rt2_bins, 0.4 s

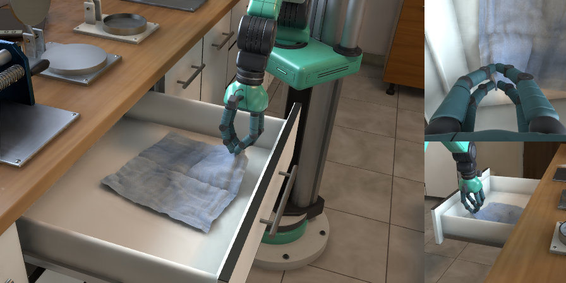R 531 371 810, 17 10 -98, 50 -86 0, 0, tips 18 -5 148, 18 7 149, -18 9 148, -18 -7 148. Camera 1143 1090 1433, -50 -67 -55, -82 57 5

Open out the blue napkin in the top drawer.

0 174 154 160 131 124 128 255 128 130 127 128 125 127 128 126 127 128 130 127
